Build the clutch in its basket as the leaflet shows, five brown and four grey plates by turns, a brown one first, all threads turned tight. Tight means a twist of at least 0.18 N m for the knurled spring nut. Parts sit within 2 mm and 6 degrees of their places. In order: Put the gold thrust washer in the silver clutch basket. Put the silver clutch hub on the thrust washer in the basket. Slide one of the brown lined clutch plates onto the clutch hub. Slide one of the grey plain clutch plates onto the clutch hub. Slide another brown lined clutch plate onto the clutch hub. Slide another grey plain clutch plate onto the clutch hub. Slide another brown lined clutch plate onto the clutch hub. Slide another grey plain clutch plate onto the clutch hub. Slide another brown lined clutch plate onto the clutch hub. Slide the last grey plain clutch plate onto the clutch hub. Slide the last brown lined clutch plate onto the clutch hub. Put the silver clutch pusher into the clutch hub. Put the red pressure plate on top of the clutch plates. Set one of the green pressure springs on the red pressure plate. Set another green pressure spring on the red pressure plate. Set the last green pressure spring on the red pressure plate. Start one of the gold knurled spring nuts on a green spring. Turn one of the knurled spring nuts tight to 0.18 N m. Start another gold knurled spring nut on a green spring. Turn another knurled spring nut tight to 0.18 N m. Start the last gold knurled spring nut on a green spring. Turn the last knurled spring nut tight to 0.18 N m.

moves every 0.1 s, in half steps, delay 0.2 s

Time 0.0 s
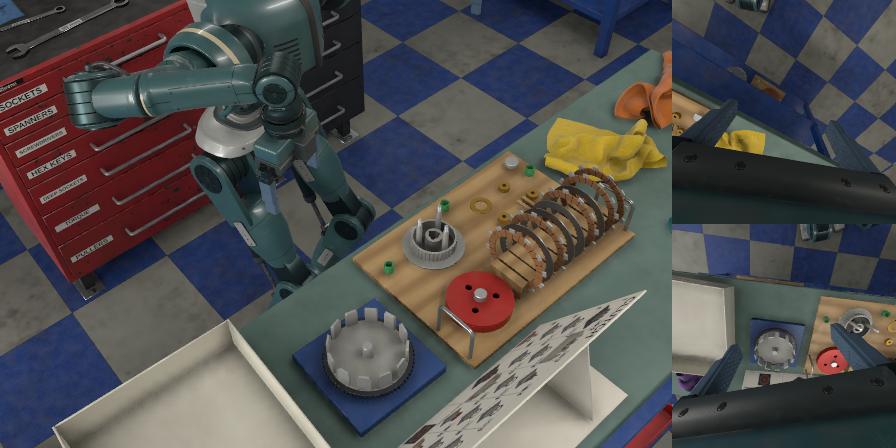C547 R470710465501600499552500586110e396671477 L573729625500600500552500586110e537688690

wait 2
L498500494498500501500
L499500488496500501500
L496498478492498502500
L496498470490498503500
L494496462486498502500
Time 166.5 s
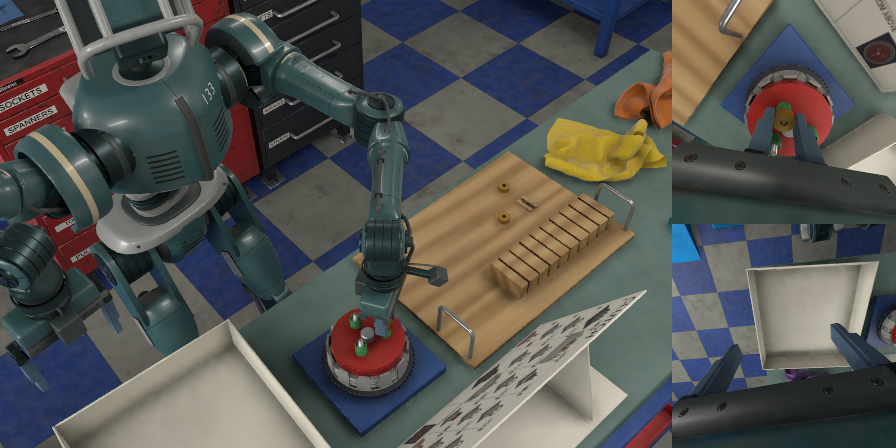C547 R398710388501600499568500573110e329671415 L506760428500600500448500415024e506711503

L500504500500602500511
L500504500500566500500
L500500500500526500500
hold
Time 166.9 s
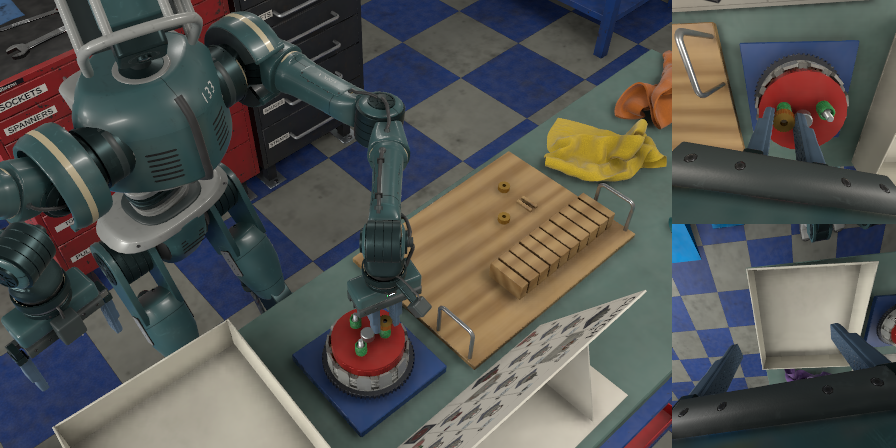C547 R398710388501600499568500573110e329670414 L506761428500600500403500476035e506711503

L500498500500492500500
L502500499500454500500
L502500499500412500500e501500502
L500500500500392500500
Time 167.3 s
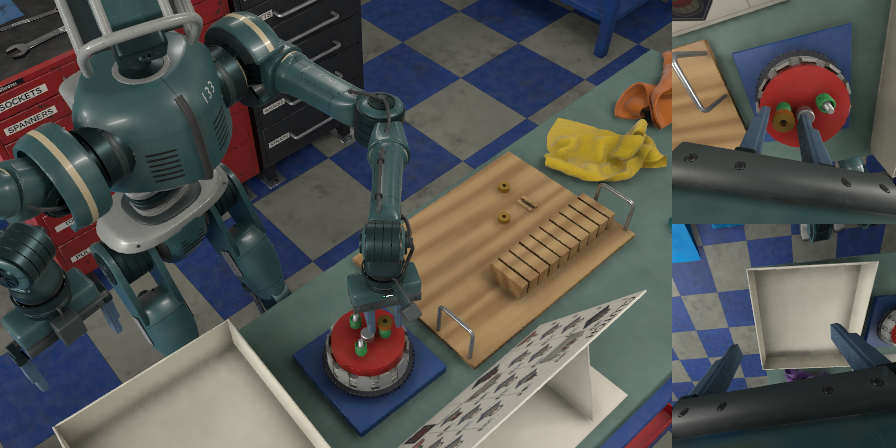C547 R398710388501600499568500573110e329670414 L506761428500600500404500473035e506711503

L500500500500390500500
L500500500500388500500e499502498
L498500501500388500500
L498500501500388500500
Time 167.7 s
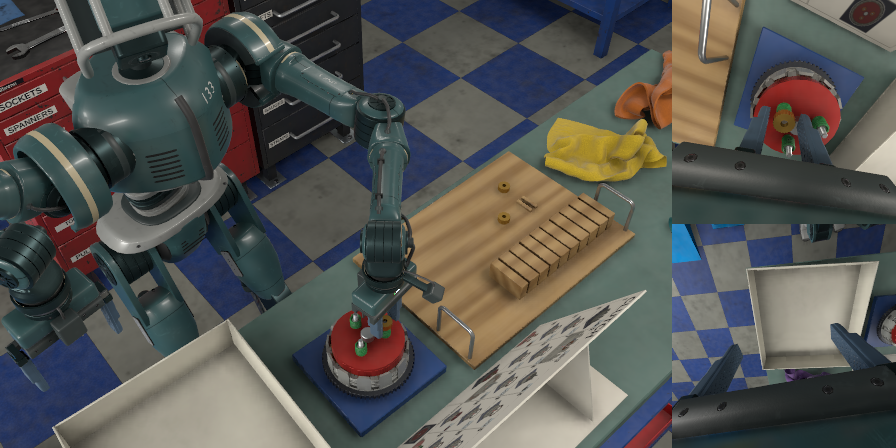C547 R398710388501600499568500573110e329670414 L506761428500600500459500409035e506711503

L500500500500390500500e499500498
L502500499500390500500
L500498500500390500500
L500500500501388502500
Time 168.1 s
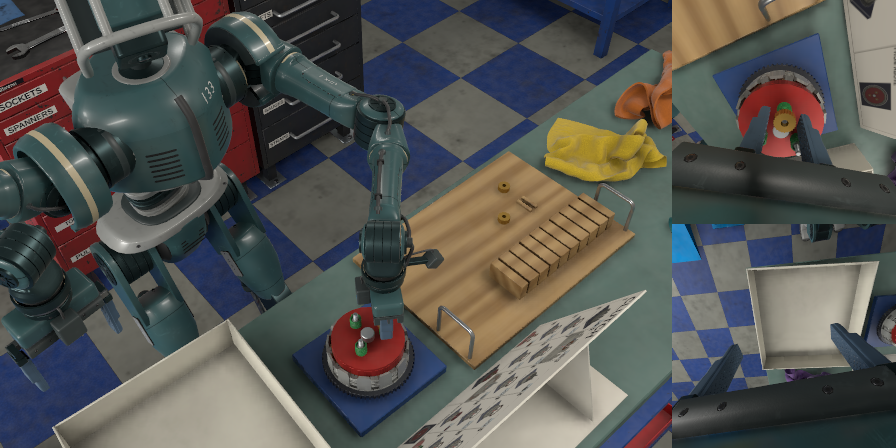C547 R398710388501600499568500573110e329670414 L506761428501600500529500404035e506711503

L500500500500388500500
L500500500502388499500e498500499
L498500499500390500500
L499500498500390500500
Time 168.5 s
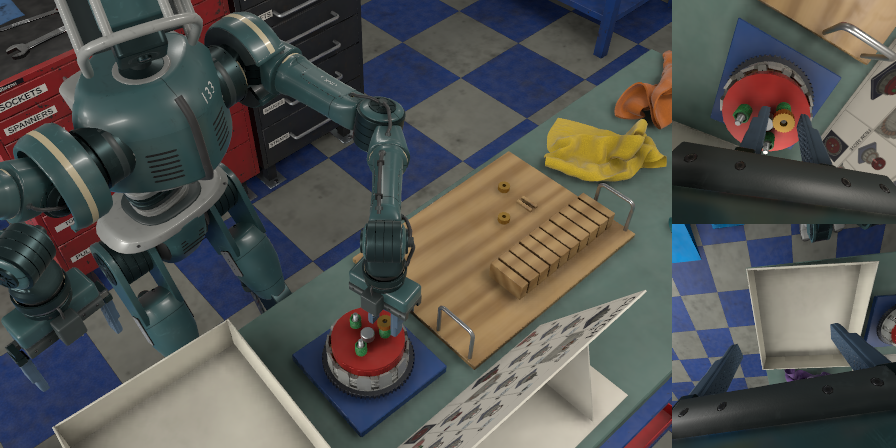C547 R398710388501600499568500573110e329670414 L506761429500600500590500456035e506713502

L500500500500390500500
L500500500500390500500e501498502
L498500501500390500500
L500498500500388500500
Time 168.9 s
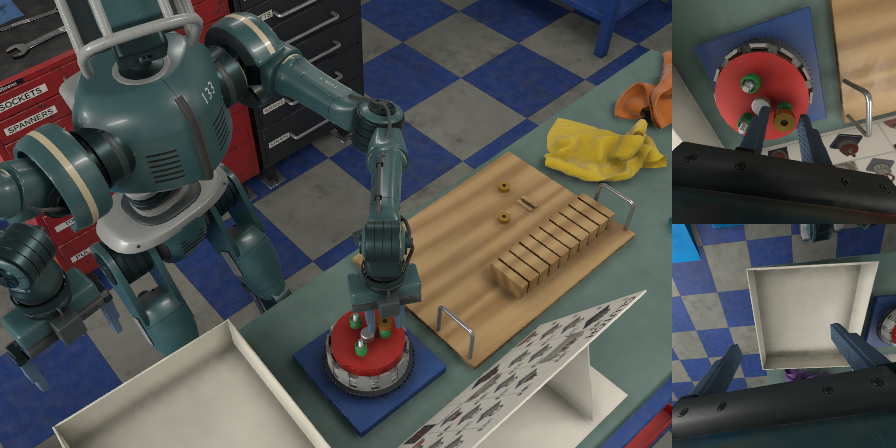C547 R398710388501600499568500573110e329670414 L506761428500600501594499535035e506713502

L500500500500388500500
L500500500500390500500
L500500500500390500500
L500500500500388500500e499502498
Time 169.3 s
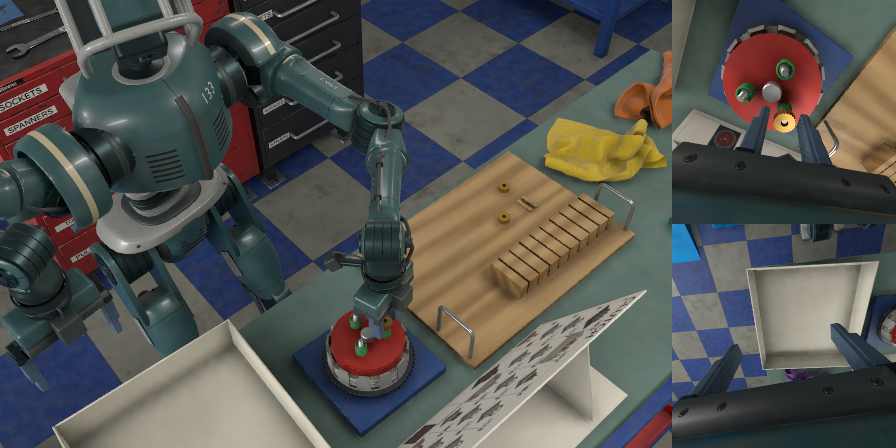C547 R398710388501600499568500573110e329670414 L506761428500600501538499593035e505715502

L500500500500388500500
L500500500500388500500
L500500500500390500500
L500500500500390500500
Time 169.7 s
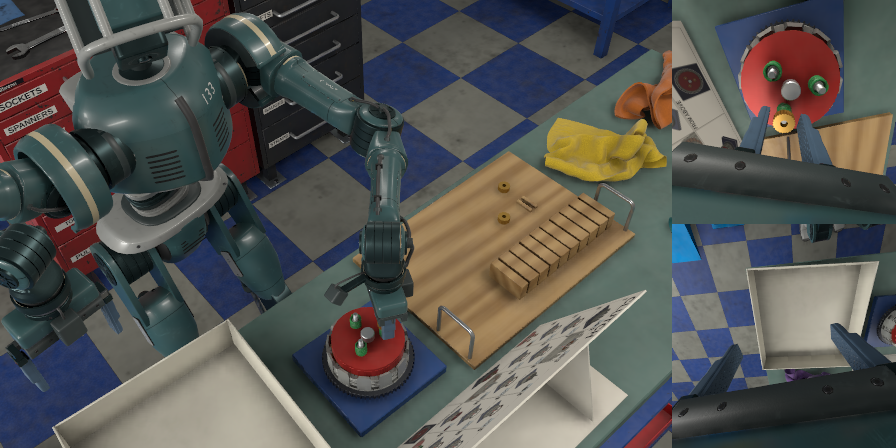C547 R398710388501600499568500573110e329671415 L506760428500600501458499591035e505716502

L500500500500396500500e498506501
L500500500500434500500
hold
L500502500500496500500
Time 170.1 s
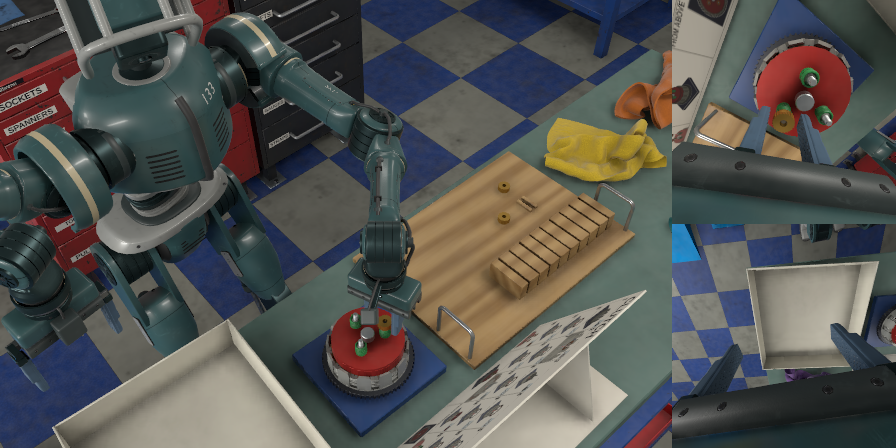C547 R398710388501600499568500573110e329670414 L505760428500600501407500537035e504718502

L500500500500500500484
hold
hold
hold
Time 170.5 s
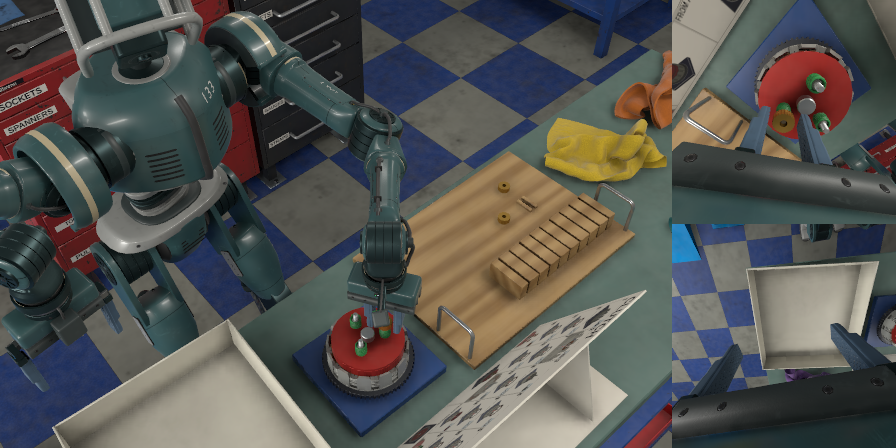C547 R398710388501600499568500573110e329670414 L505761428500600501406500533028e504718502

hold
L498500501500500500494
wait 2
L498500501500546500500
L498500501500592500500
L498500501500610500500e504486501
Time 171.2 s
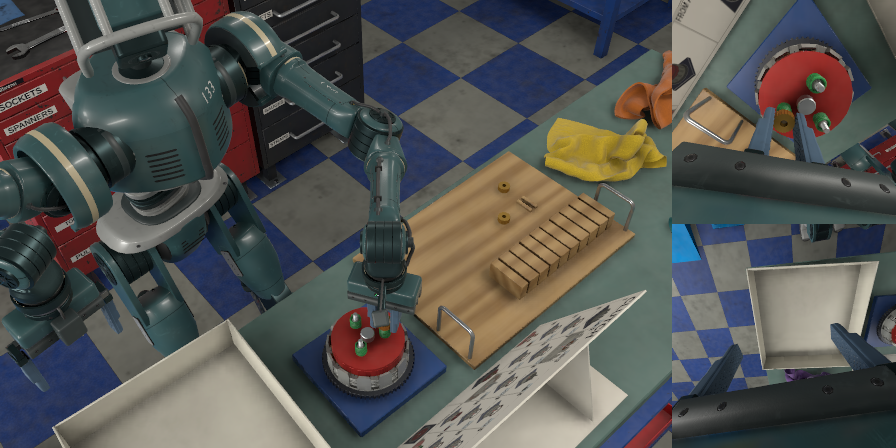C547 R398710388501600499568500573110e329670414 L506761428500600501415500553024e504718502

L498500501500610500500
L500500500500612500500
L500500500498612501500
L500500500498610501500
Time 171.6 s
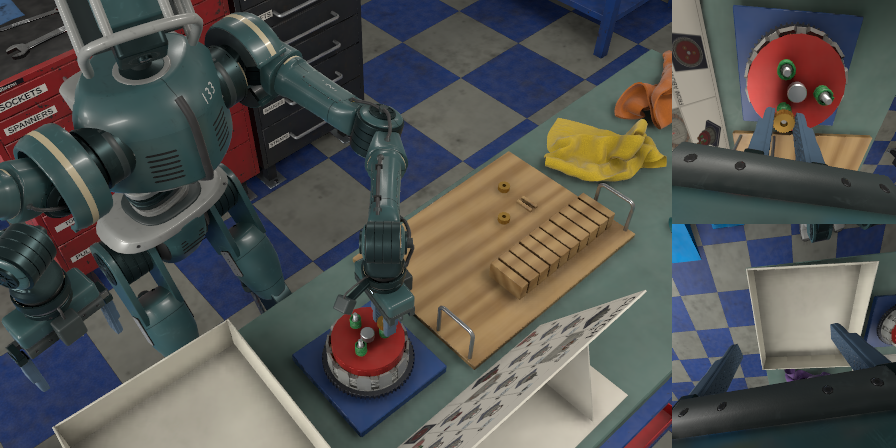C547 R398710388501600499568500573110e329671414 L505761428500600501471499596024e505716502

L499500498500610500500
L499500498500612500500e501490502
L498500501498612501500
L498500501500610500500
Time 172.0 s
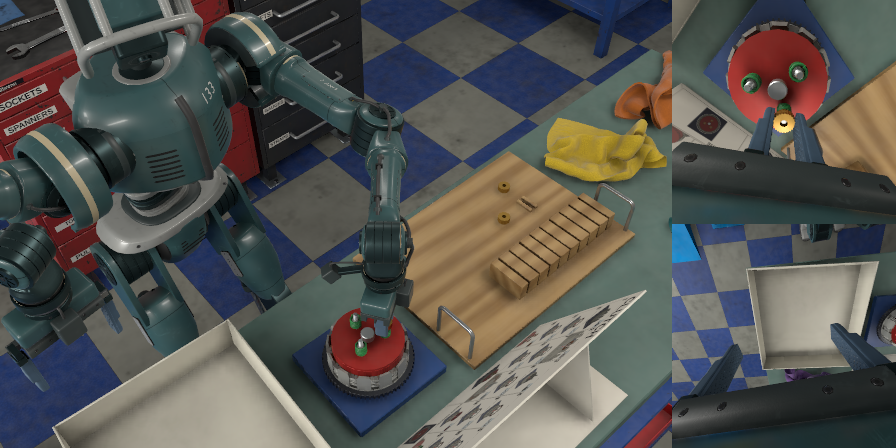C547 R398710388501600499568500573110e329670414 L506761428500600501549499587024e505715502

L500500500500610500500
L500500500501612502500e502488501
L498500499501612502500
L498500499500610500500
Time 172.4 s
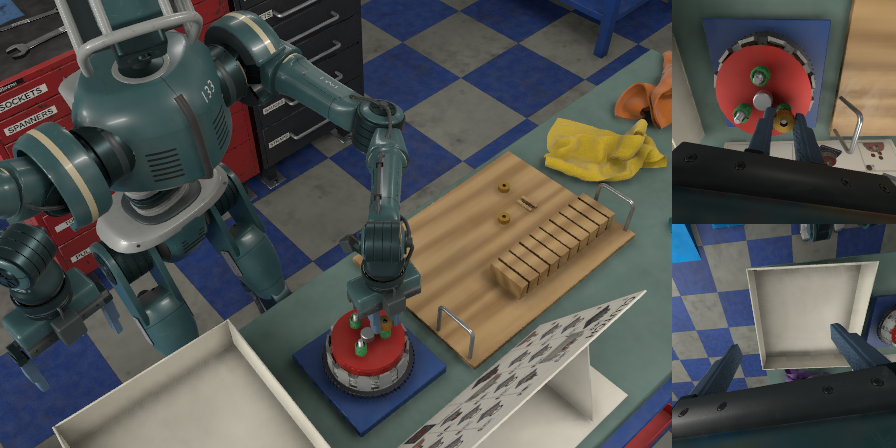C547 R398711388501600499568500573110e329670414 L506761429500600501597499523024e506713502

L498500499500610500500
L498500501501612502500
L498500501501612502500
L498500499500612500500e501494502
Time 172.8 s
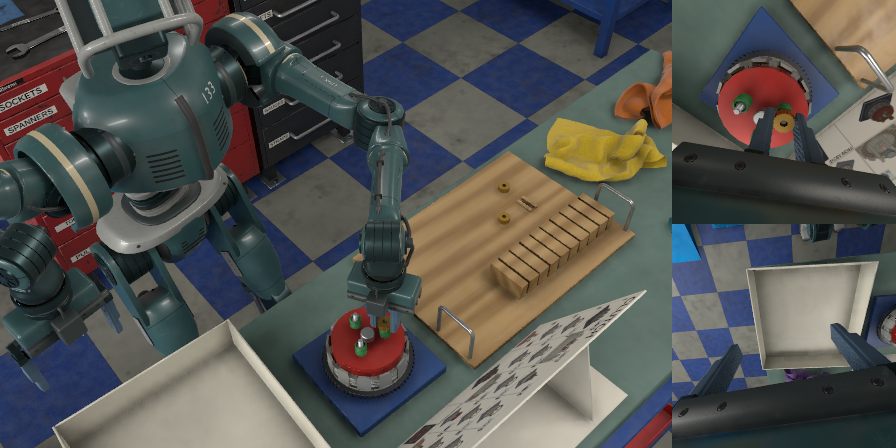C547 R398710388501600499568500573110e329671414 L506761428500600500578500437024e506712503

L498500499500610500500
L498500499501610502500
L498500501501612502500
L498500501500612500500e502490499
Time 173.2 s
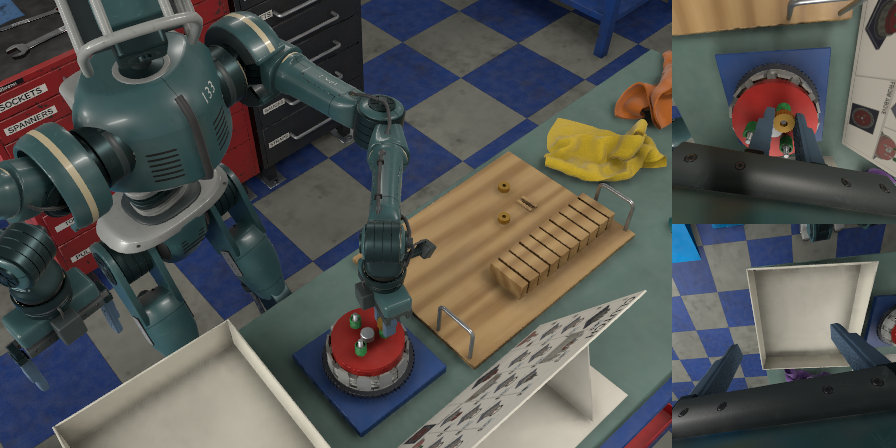C547 R398710388501600499568500573110e329670414 L506761428500600501518500402024e506712502

L498500501500612500500
L498500501500610500500
L498500501500610500500
L498500501500612500500
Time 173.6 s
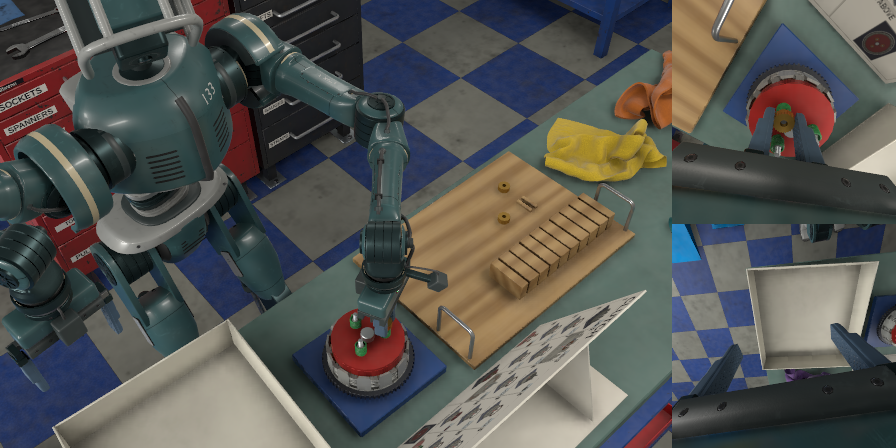C547 R398710388501600499568500573110e329671415 L506761428500600500440501420024e506710503

L498500501500604500511e501496502
L498500501500566500500
L500500500500524500500
hold
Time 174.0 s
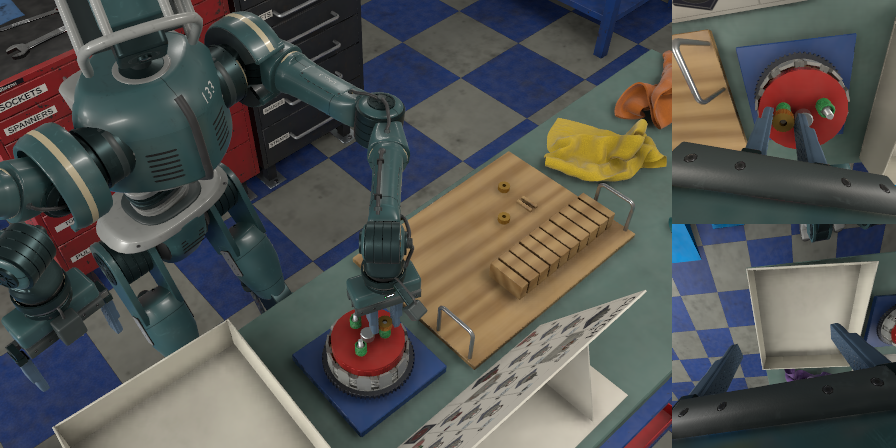C547 R398710388501600499568500573110e329670414 L505760428500600500403500476035e506710503

L502500499500492500500
L500500500500454500500
L500500500500414500500
L500500500500394500500e501502502
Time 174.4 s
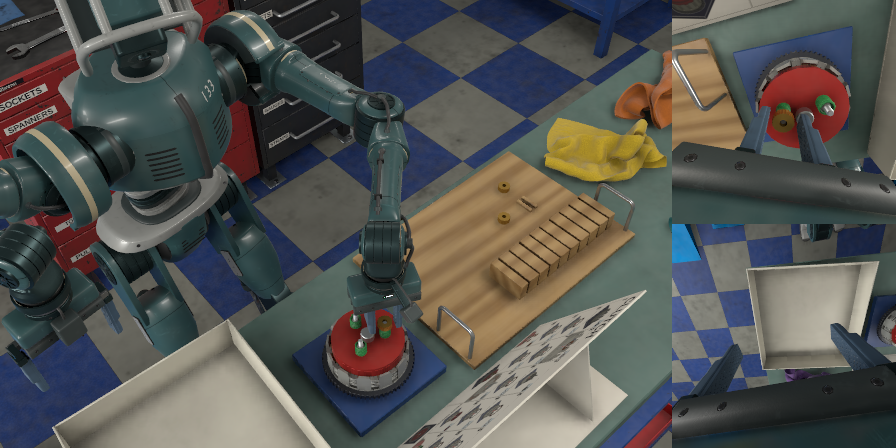C547 R398710388501600499568500573110e329670414 L505761428500600500406501465035e506710503

L500500500500390500500
L500500500500388500500
L500500500500388500500e499500498
L500500500500388500500
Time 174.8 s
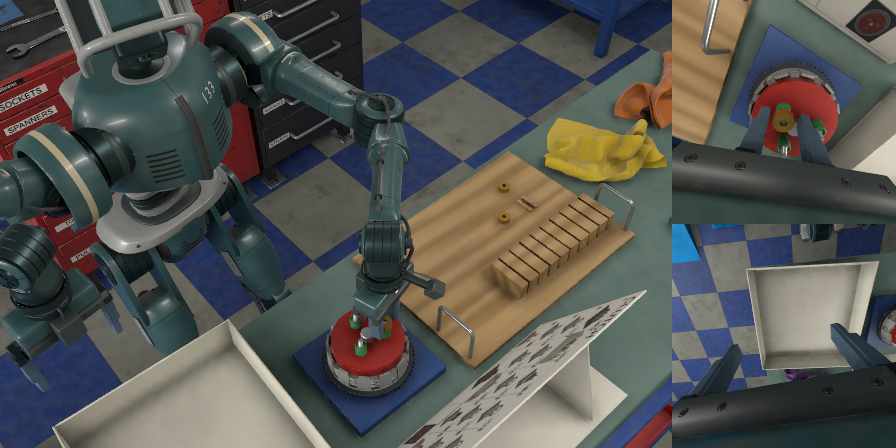C547 R398710388501600499568500573110e329670414 L505761428500600500460500408035e506711503

L500498500500388500500
L500500500500390500500
L500502500500390500500e499500498
L500500500500388500500
